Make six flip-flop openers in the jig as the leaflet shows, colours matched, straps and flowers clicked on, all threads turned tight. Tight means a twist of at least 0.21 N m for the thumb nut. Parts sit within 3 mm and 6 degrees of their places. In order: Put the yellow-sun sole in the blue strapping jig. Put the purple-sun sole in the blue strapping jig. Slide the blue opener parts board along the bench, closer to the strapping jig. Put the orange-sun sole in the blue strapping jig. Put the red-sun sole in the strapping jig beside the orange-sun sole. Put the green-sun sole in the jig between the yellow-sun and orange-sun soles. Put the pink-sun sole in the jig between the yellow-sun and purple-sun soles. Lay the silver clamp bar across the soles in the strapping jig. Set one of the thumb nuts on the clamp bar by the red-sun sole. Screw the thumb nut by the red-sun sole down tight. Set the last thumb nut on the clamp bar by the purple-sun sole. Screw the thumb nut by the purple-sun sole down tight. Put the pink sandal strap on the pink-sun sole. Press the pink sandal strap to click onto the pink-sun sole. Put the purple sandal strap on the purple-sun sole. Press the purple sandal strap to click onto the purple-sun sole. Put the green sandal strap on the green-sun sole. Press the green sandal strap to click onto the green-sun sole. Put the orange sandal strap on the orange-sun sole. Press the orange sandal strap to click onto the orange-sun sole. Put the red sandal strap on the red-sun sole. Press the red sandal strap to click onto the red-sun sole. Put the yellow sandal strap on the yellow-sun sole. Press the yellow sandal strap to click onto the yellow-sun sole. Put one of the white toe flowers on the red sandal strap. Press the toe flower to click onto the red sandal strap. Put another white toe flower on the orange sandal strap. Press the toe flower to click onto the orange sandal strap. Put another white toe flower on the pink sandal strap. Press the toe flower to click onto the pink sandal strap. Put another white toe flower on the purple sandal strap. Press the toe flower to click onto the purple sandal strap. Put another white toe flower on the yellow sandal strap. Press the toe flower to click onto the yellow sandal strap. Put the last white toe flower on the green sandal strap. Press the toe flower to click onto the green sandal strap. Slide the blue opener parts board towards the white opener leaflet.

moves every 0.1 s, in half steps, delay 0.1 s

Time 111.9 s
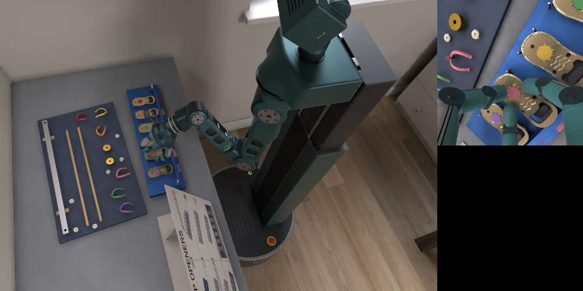C561 R466773387462591486587541527025t500487648i522513652m479512652e551771386

R498518500502500496500m513493494
R500516500i487492494
R500510500t500496501i491495496m508495496
Rt500488503i500500499m499501499
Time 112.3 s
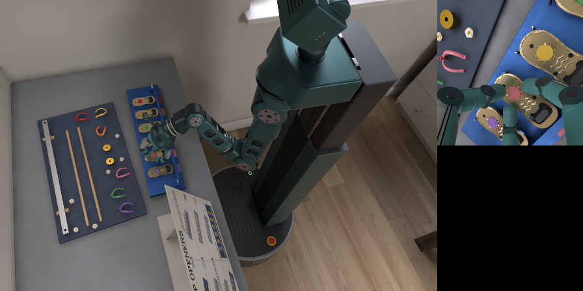C561 R465777387464592487588538528027t500485649i522513652m479512652e551771385

Rt500483504i506503500m493504500
R500502500i507504501m492505501
Ri508505501m492505501
Ri504502500m496502500
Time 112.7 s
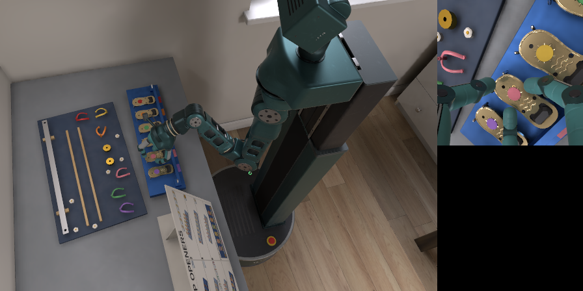C561 R465777387464593487588538528043t500469652i526515652m474515652e552771385

Ri501501500
hold
Rm501500500
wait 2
R484480496t500506500i496498500m504498500
R462464492500500498500
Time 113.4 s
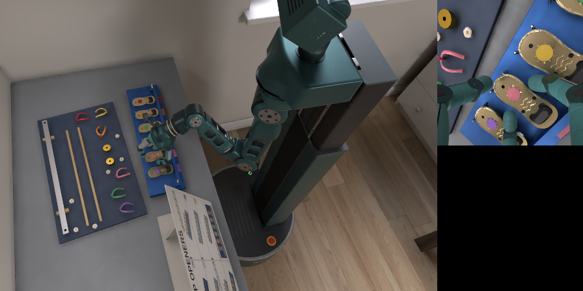C561 R465777387464592487588538528050t500467653i529517652m471517652e552771385

R434460487502500496500t500505500i496498500m504498500
R414468483502500496500i496498500m504498500
R404476479502500494500t500505498i494497498m505497498
R402482477502500494500t500501500i498499500m501499500
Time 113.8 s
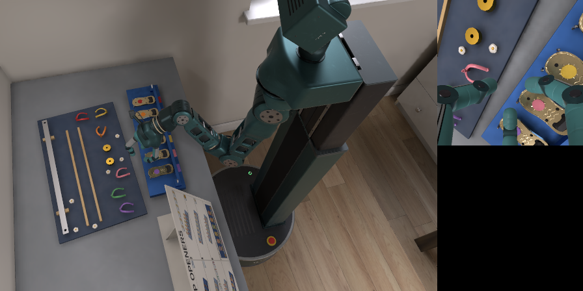C561 R453770384466593488589536528039t500473653i525514652m475514652e535769388

R400486477502498494500
R400490479502498496500t500498501m499500501
R398494479502500496500
R398498479502500496500
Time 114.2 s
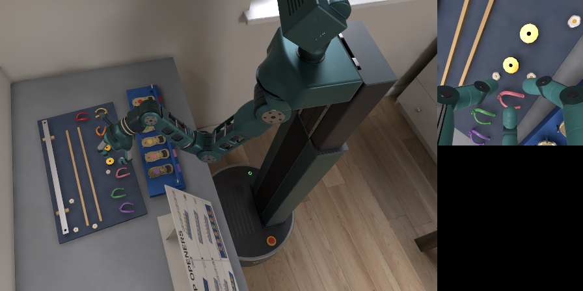C561 R432767380471595489590531530036t500474653i523513652m477513652e514761387

R398502479504500496500
R398504479504498496500
R398506479502498496500
R400510479502500496500
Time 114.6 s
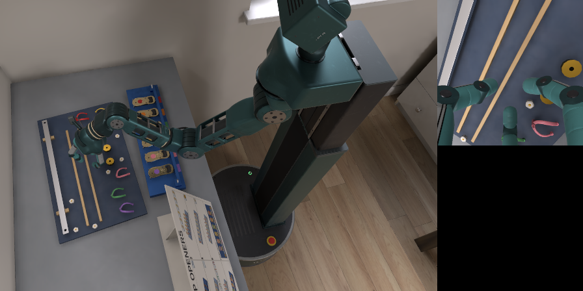C561 R411767375476597492592526531036t500474653i523513652m477513652e498750385

R408516481502500496500
R416520483502500496500
R430526487502500498500
R446532491
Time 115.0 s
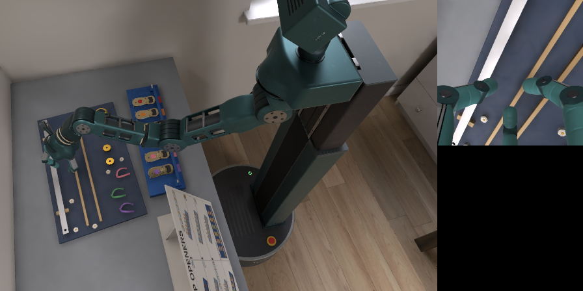C561 R392770371481598493593521532036t500474653i523513652m477513652e483733382

R468528496
R486514498500500502500
hold
hold
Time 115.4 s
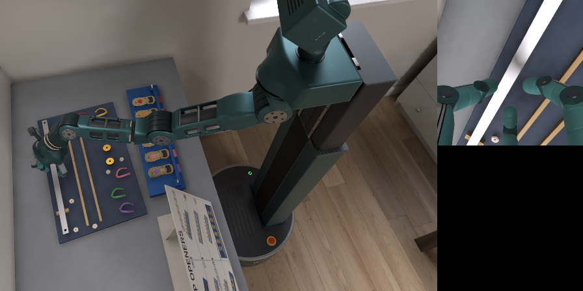C561 R384775369481598493593520532036t500474653i523513652m477513652e477722381

hold
hold
hold
R500502502
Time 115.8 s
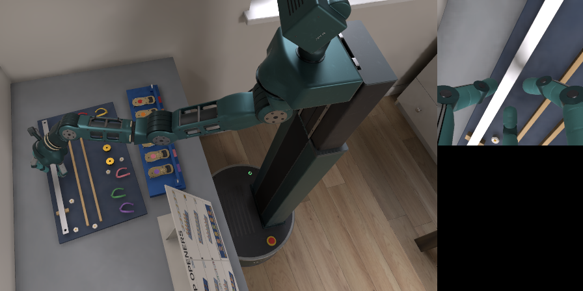C561 R384775369481598493593520532036t500474653i523513652m477513652e478722381

hold
hold
R500502500
R498516498
R494530498
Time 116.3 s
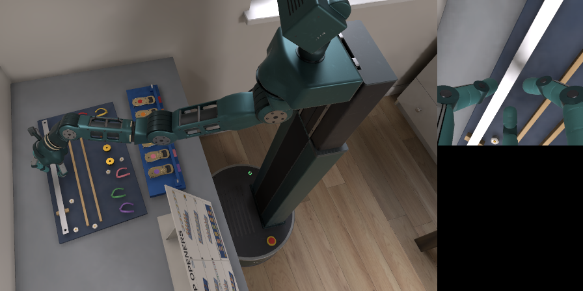C561 R384775369481598493593520532036t500474653i523513652m477513652e478722381

R494534498
R494530498
R498518498
hold
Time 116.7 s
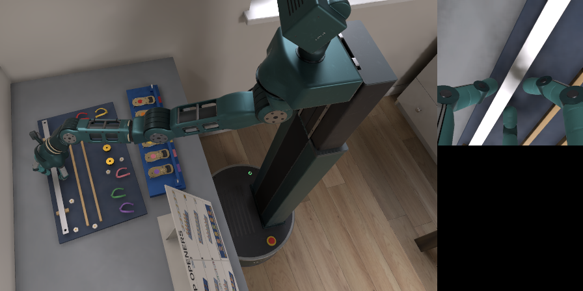C561 R383782369481598493593520532036t500474653i523513652m477513652e475717381

R500502500
Rt500503500i498499500m502499500
Rt500506500i493496500m507496500
Ri491495500m509495500
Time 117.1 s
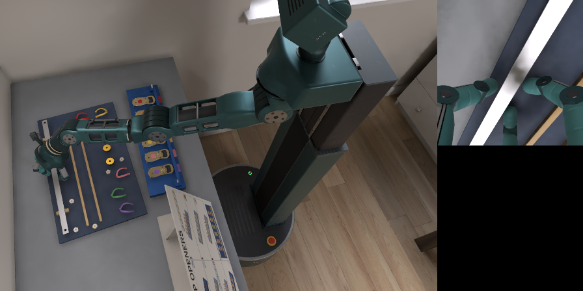C561 R383782369481598493593520532035t500474653i523513652m477513652e475716381

Rt500506500i496497500m504498500
Rt500501500i496498500m505497500
Rt500505497i496498498m505497497
Rt500510495i490494495m512493494
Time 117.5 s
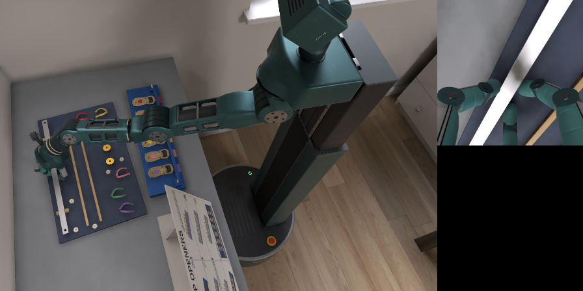C561 R383782369481598493593520532026t500478654i517510653m481511653e475716381

Rt500515493i485491491m517490490
Rt500516493
Ri489493494m512493494
Rt500515493i491494495m509494495
Ri492494495m509494495
Ri492494495m509493495
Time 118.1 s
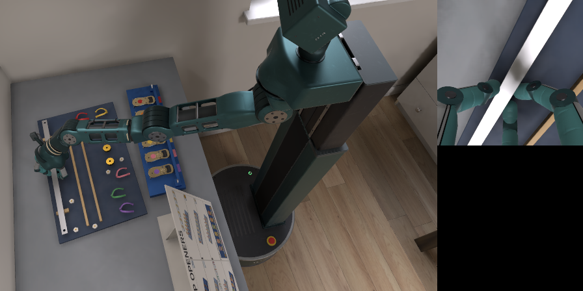C561 R383783369481598493593520532018t500478653i512507650m486508650e475716381

Rt500516493i492493495m508493495
Ri492493495m508493495
Ri493493495m508492495
R500498500i493492495m508492496
Ri493492496m507492496
Ri493492496m507491496
Ri493491495m507491495
Ri493491495m507491495
R504490502i494491495m507490495
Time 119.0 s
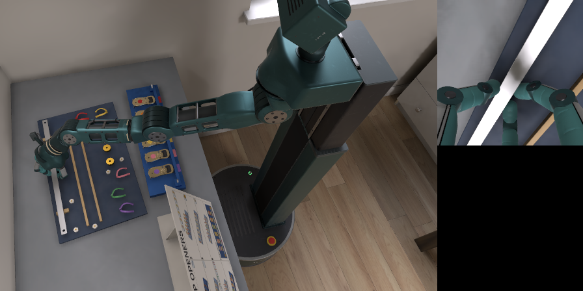C561 R383783369481598493593520532018t500478653i512507651m486508651e475716381

R514476506i494491495m506490496
R524466510t500517492i494490495m506490495
R536464518i495490495m506490495
R554464527i495490495m505490495
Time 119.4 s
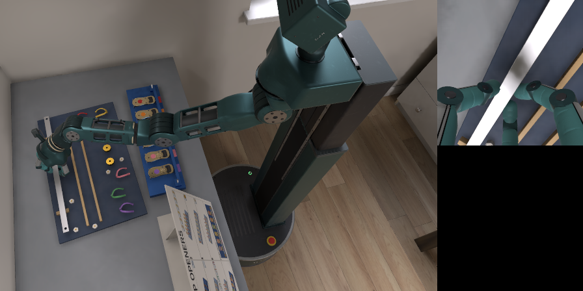C561 R386778370481598493593521532017t500478653i512507651m487508651e479725382

R568466535i495490495m505490496
R582470541500502500500i495490495m504490496
R593476545i496490495m504490496
R599482549500502498500i496490496m504490496
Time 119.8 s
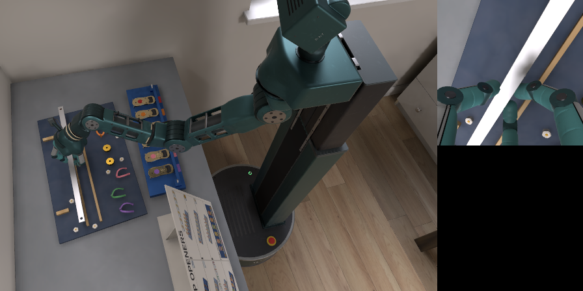C561 R401771378480598494593521531017t500478653i512507650m487508651e489741385

R599484549500502498500i496490496m504490496
R599488549500502498500i496490496m504490496
R599490549500502498500i496489496m503490496
R599492551500502498500i497489497m503490497
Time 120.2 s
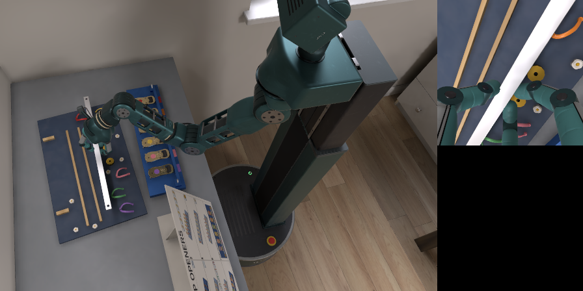C561 R422768388479598494593522529018t500478653i512507650m486508651e502753390

R599494551500502498500i497489497m503490497
R599498551500502496500i496489496m503490497
R599500551500502496500t500517492i496489496m504490497
R597500549500502498500i496489496m504490497
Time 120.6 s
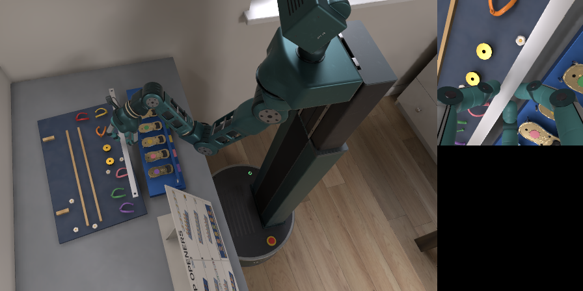C561 R443767399480598494594521528018t500478653i512507651m486508651e515761394

R599502549500502498500i496489496m504490496
R599506551500502498500i496489496m504490496
R597510549500502498500i496489496m504490496
R582514541500502498500i496489495m503490496
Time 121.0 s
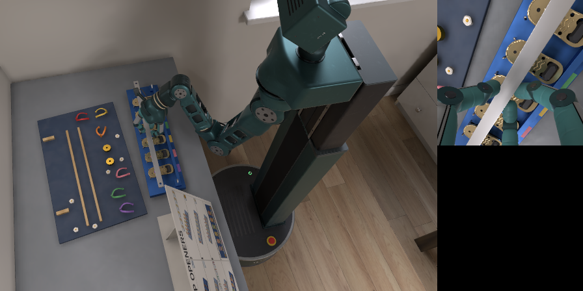C561 R464768409480598495594521526018t500478653i512507651m486508651e528766397

R564516533i496489495m503490496
R536512520t500518492i496489496m503490497
Ri497490496m503490496
Ri497490496m503490496
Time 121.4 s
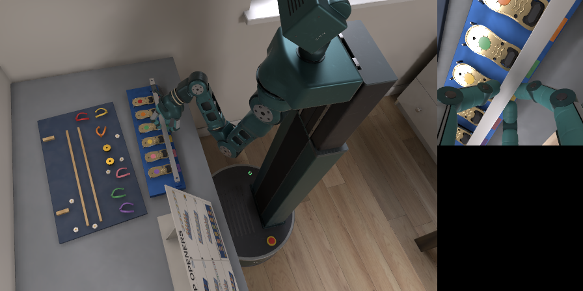C561 R475771415480598495595521525018t500478653i512507650m486508651e537769397

Ri496489496m503490496
R500500500t500518491i496489496m503490496
Ri496489496m503490497
Ri496489496m503490497
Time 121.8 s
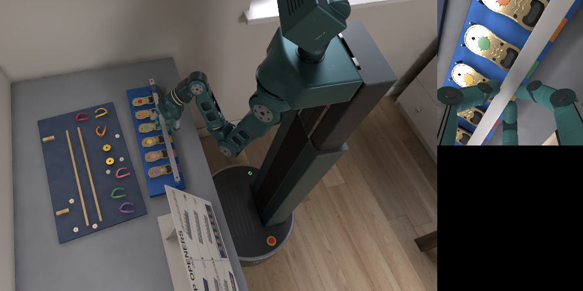C561 R475771415481598495595520525018t500478653i512507650m486508650e537769397

Ri496489496m503490497
Ri496489496m504490497
Ri496489496m504490497
R500504500498500500500i496489496m504490496
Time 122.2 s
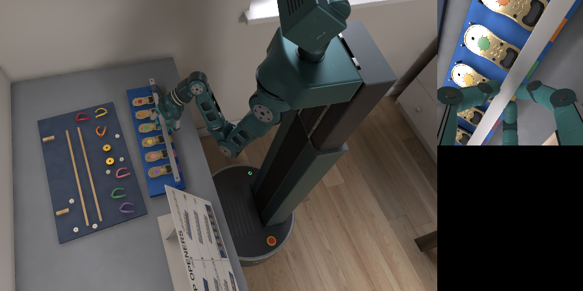C561 R475771415481598495595520525018t500478652i512507650m486508651e537769397

R500508500496498500500i496489496m504490496
R500508500i496489496m504490496
R500504500i496489496m503490496
R500508500i496489496m503490497
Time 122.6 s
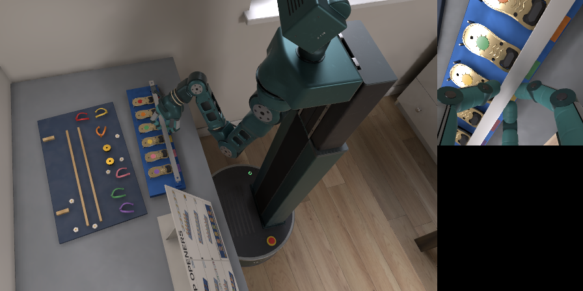C561 R475772415481598493594520526018t500478652i512507650m486508651e538769397

R500512500i496489496m503490497
R500516500i496489496m503490497
R500516500i496489496m504490496
R502516500i496489496m504490496
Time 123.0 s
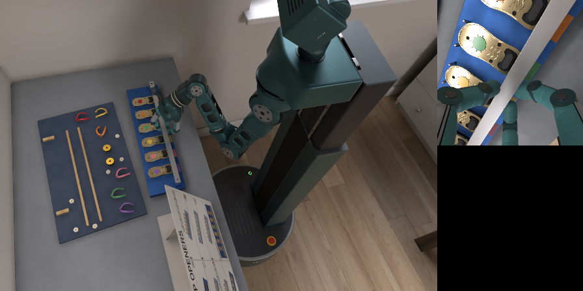C561 R475775415481598493594520526018t500478652i512507650m486508651e540769396

R502516500i496489496m504490496
R500510500i496489496m503490497
Ri496489496m503490497
Ri497490496m503490497
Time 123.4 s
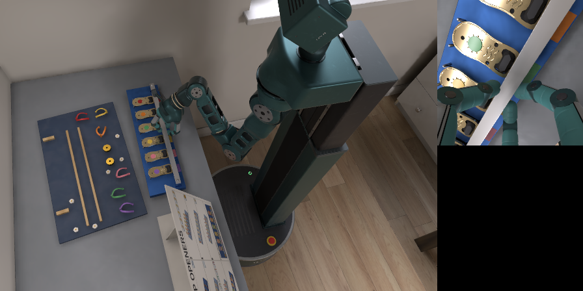C561 R475777415480598493594521526018t500478653i512507650m486508650e542770394

Ri496489496m503490497
Rt500515493i497491497m503492498
Rt500506497i499496499m501496499
Rt500499500i501500500m499500500
hold
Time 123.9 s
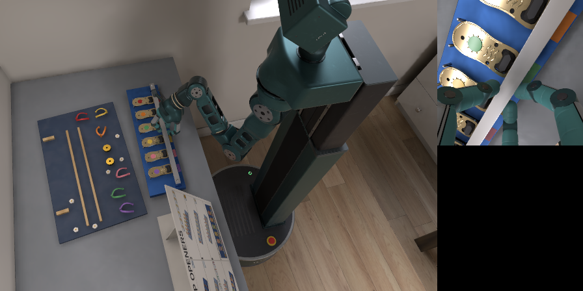C561 R475777415480598493594521526018t500477653i512507650m486508650e542770394

Rt500499499i502501500m498501500
R500504500i503502501m497502501
Rt500497499i506504501m494503501
Rt500495500i512507502m490506502
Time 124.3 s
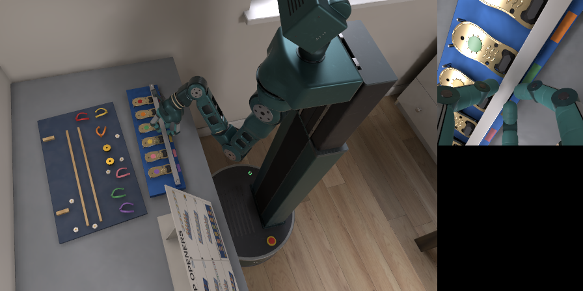C561 R475778415480598493594521526021t500475652i513507649m486508650e542770394

Rt500496501i514508503m487507503
Rt500499500i514508503m487507503
Ri506503502m491505503
Rt500501500i500500501m499500501
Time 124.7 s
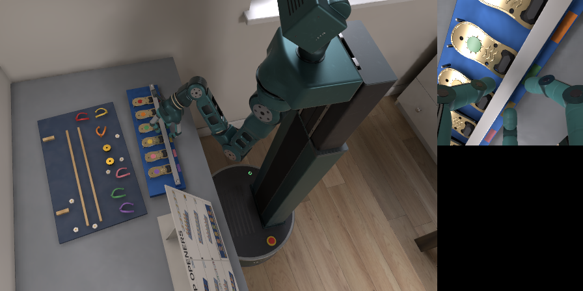C561 R475778415481598493594521526044t500471652i527516652m473515652e542770394

Ri497498500m503498500
hold
hold
hold
R494478498t500501500i499499500m501499500
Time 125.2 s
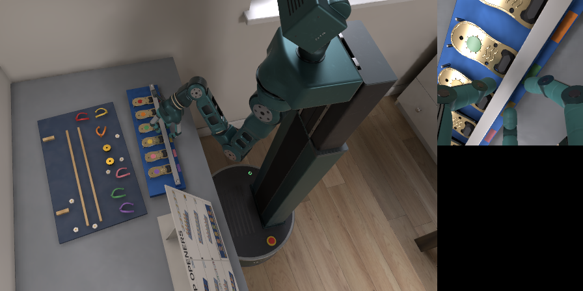C561 R475778415481598493594520526041t500472653i525514653m475515653e542770394

R486454496
R468436490500496498500
R448434481502490496500
R428442473504484494500
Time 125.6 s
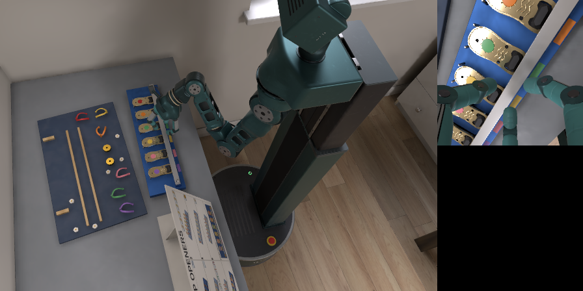C561 R472770414481598493594520527038t500473653i524514652m476514653e534768398

R416456469504480492500
R408470467504478490500
R406482467506476490500
R406494465506474492500
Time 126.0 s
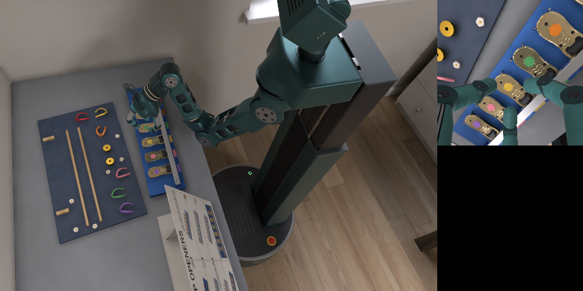C561 R456760408488599494591513540038t500473653i524514652m476514653e514759402

R404504465506474492500
R406518465506476492500
R410532467506476492500
R422548473506480494500
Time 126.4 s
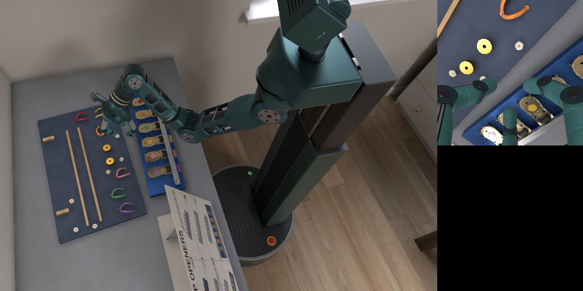C561 R436761400497600497582505556038t500473653i524514652m476514653e499749399

R436560477504484496500
R458560485502490500500
R480550494
R494530500
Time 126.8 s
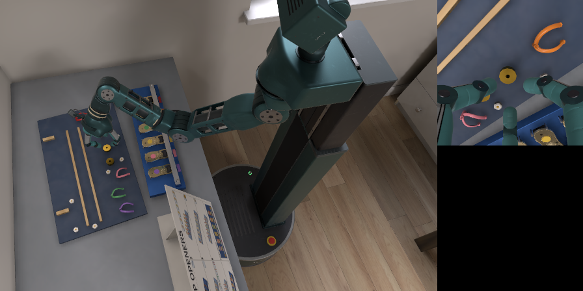C561 R423772395502600500575499566038t500473653i524514652m476514653e493743396

R500512502500500502500
hold
hold
R500516500
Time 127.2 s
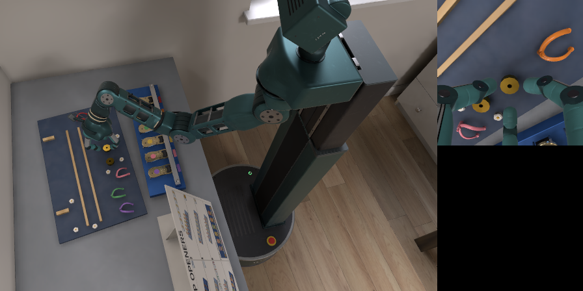C561 R422775395501600500575500566038t500473653i524514652m476514653e494745396

R502530500500498502500
R502536500
R502530500
R500518500
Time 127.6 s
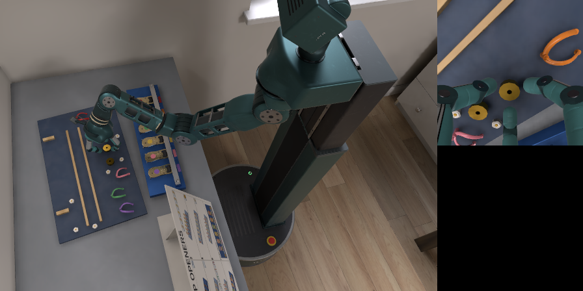C561 R422780395500600500574500567038t500473653i524514652m476514653e496746396

hold
hold
R500500500t500503500i498499500m503498500
Rt500509500i493496500m508496500
Rt500502499i497499499m503498499
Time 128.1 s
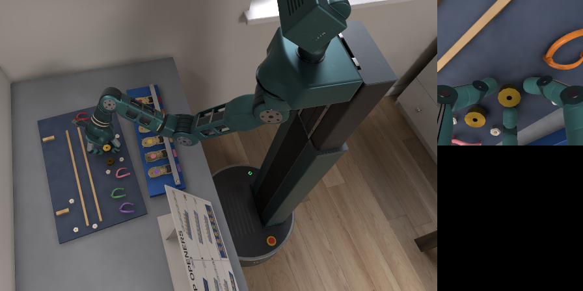C561 R422783395500600500574500567037t500473653i523514652m476514653e496747395

Rt500507497i490494496m510494496
Rt500504500i497498500m504498500
Rt500503501
Rt500502499i496498499m505497498
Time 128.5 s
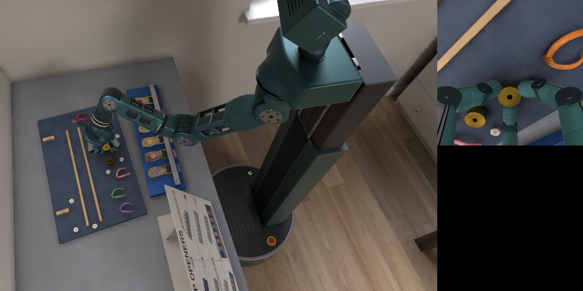C561 R422783395500600500574500567024t500479652i517510651m483510652e496747395

Rt500508495i488493493m513492492
Rt500514492i482490488m519489487
Ri483490489m517490489
Rt500513494i484491491
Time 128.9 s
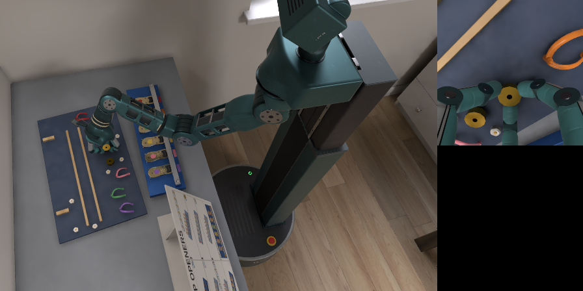C561 R422783395500600500574500567021t500480651i516509651m484509651e496747395

hold
Rt500511495i488493494m513492493
R500496502t500508496i491494495m510494494
R508478512m510494495
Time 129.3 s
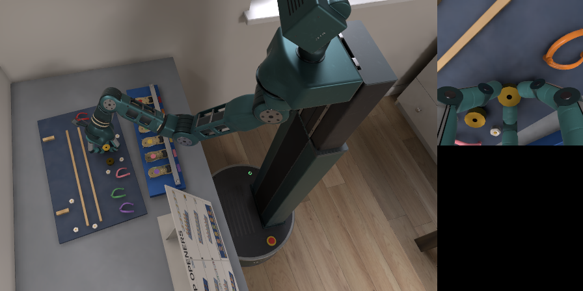C561 R422783395500600500574500567021t500480651i516509651m484509651e496747395

R516456530500502500500i490494495
R529448556500508500500
R539454578500512500500
R547464593500516500500t500510496i488493494m513492493
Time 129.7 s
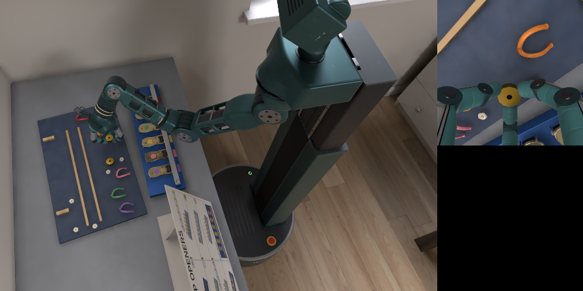C561 R426774404499600500577501564022t500480651i516509651m484509651e497747399

R549472597500516498500t500512495i486491492m514491492
R551478597500518498500t500513494i484490491m516490490
R549482597500518498500i484490491
R549486597500518500500i485490491
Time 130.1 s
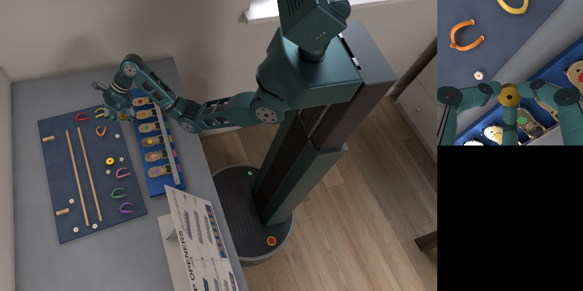C561 R437769424499600500584501554021t500480651i516509651m484509651e501747409

R549488599500518500500i485490491m516490491
R551488599500520498500
R551490599500520498500
R551492599502520500500
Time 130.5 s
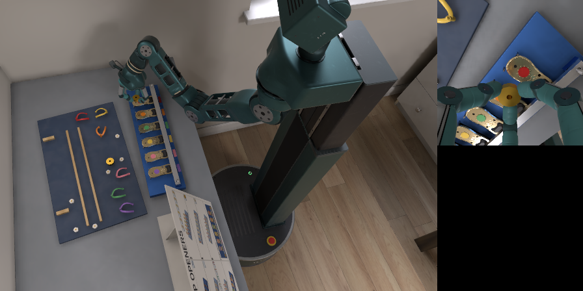C561 R447766445500600499591501542021t500480651i516509651m484509651e506747419

R549494595502518500500
R541494582500514500500
R531496562500510500500
R518498534502506500500
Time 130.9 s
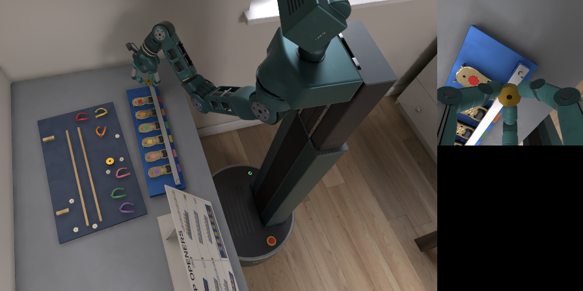C561 R457765463499600499595501531021t500480651i516509651m484509651e511745429

Ri485490491m515490491
R500500500i485490491m515490491
Ri485490491m515490491
R500500500500498500500i485490491m515490491
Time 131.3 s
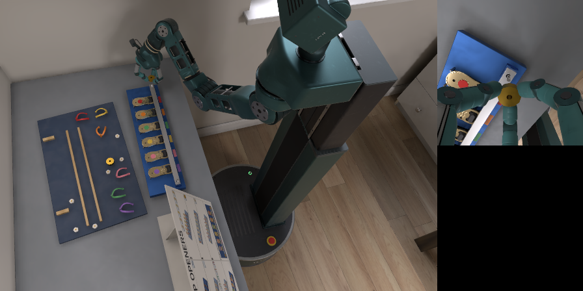C561 R458765466499600500596501529021t500480651i516509651m484509651e513744431

R498508500500484500500t500508496i491493495m509493495
R498518498500468498500i491493495m509493495
R498522498500464498500i491493495m509493495
R498518500500468500500i491493495m509493495
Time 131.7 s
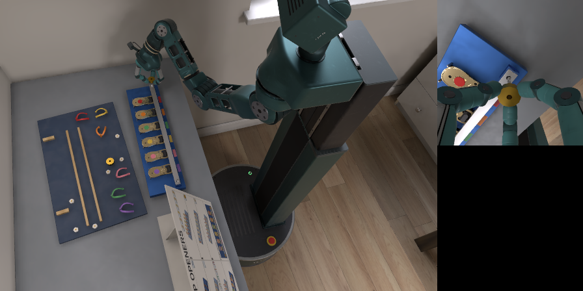C561 R458768466500600500590500543021t500480651i516509651m484509651e512743431

R498516500500480500500i491493495m509493495
R500516500i491492495m509493495
R500514500i491492495m509493495
R500510500i491492495m509493495
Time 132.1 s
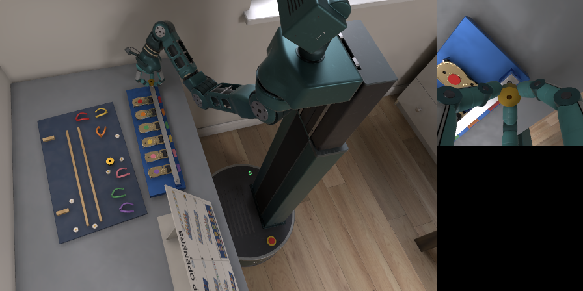C561 R458771466500600500584500554021t500480651i516509651m484509651e512743432

R500506500i491492495m509493495
R502504498i491492495m509493495
R504502498i491492495m509493495
Ri491492495m509493495
